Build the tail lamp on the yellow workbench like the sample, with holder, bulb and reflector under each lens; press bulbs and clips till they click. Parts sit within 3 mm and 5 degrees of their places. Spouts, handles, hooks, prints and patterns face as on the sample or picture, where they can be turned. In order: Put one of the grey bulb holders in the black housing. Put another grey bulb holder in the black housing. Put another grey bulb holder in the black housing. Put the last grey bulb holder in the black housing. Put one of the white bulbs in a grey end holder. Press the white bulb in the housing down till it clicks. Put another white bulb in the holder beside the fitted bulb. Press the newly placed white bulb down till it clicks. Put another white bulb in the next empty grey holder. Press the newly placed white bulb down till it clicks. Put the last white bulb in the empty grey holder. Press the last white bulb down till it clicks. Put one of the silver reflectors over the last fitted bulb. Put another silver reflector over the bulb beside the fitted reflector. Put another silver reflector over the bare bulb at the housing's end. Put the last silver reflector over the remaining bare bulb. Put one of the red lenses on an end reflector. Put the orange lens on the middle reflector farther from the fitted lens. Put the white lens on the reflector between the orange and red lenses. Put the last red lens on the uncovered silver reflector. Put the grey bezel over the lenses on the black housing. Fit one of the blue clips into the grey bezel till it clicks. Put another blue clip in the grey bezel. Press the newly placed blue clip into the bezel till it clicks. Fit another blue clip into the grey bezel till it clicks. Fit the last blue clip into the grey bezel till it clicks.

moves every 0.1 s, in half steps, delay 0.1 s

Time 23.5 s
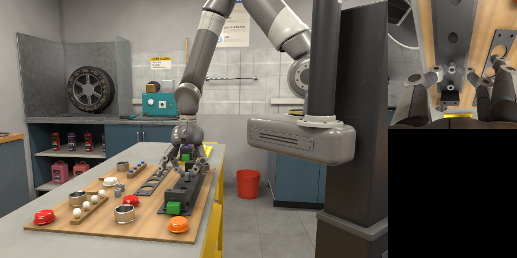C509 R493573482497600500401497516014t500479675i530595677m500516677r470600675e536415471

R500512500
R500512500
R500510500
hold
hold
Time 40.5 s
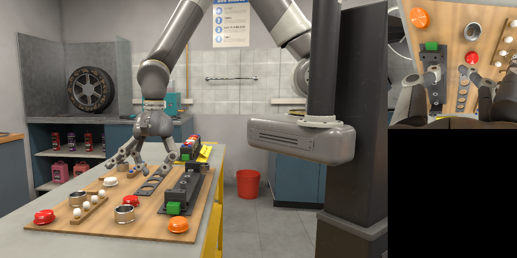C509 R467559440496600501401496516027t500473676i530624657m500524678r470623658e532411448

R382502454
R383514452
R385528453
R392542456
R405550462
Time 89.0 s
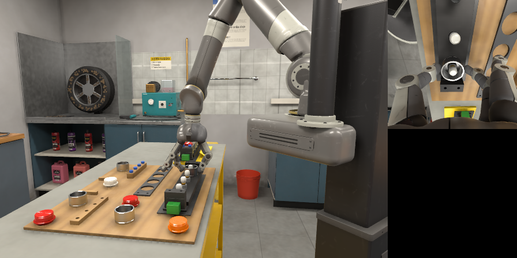C509 R497575500496600500401496517052t500461676i530600675m500537678r470595676e541417483

R500496500i500516489m500505500r500517491
R500484500i500513491r500517490
R500468500i500516488r500516490
R500446500i500512491r500512491
R500430500r500511491e549464476
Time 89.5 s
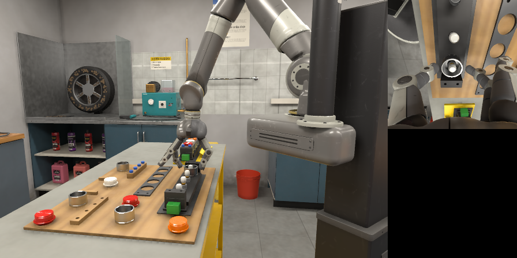C509 R497570500496600500401496517063t500456676i530611668m500542678r470615665e543415482

R492442503r500507494e537474482
R480464510500504500500i500505496r500505496
R445484527500510500500i500505496
R413496544499514497500i500505496
R399502552499516497500i500505495
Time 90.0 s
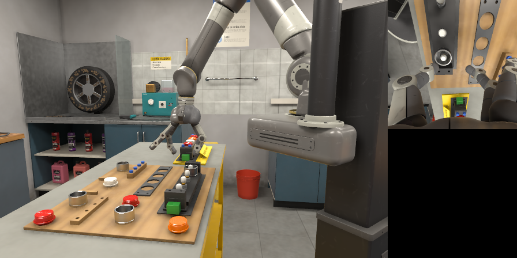C509 R491558503495600501402495520063t500456676i530620661m500542678r470625657e549411478

R391502555500518500500r500501499
R391500555501518503500
R389500554501518503500
R390502557502518501500
R391506555502516501500
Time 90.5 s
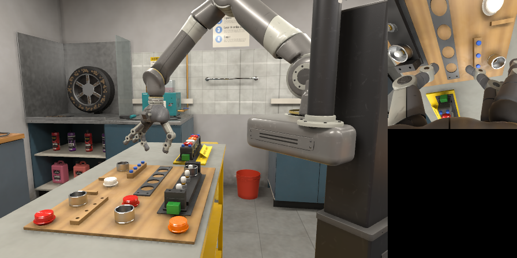C509 R458559520497600500408497538063t500456676i530625657m500542678r470623658e532425486

R394520552504516502500
R399534550503516504500
R410542546501514503500
R421546542501512503500
R433544535503510504500
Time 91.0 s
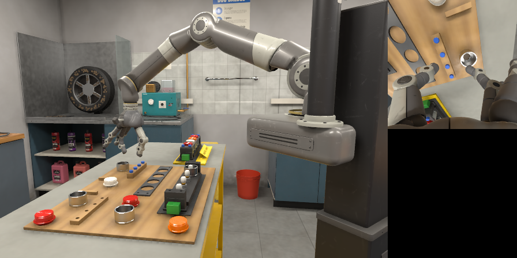C509 R432565532497600501414497551063t500456676i530625657m500542678r470623658e513451491

R449534525504508502500
R468522516504506502500
R485510508
R497502505501500503500
hold
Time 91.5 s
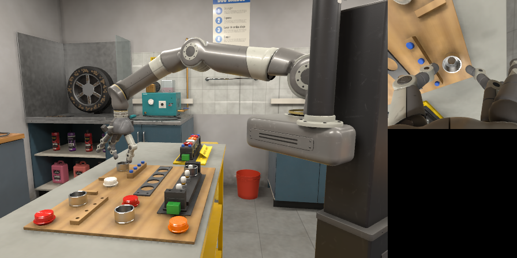C509 R420573538497600503418496557063t500456676i530625657m500542678r470623658e504471491

hold
hold
R500500500
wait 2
R500510500
R500522500
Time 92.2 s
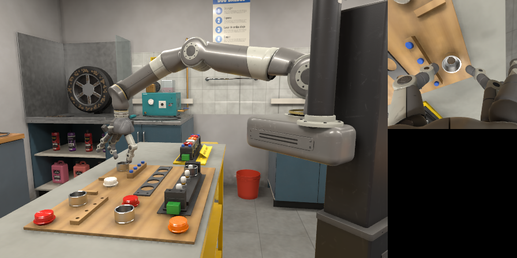C509 R420573538496600503417496556063t500456676i530625657m500542678r470623658e504471491

R499530502
R499528502t500504500m500496500
R502522501t500505500m500495500
R502514501
R500506500t500505500m500496500
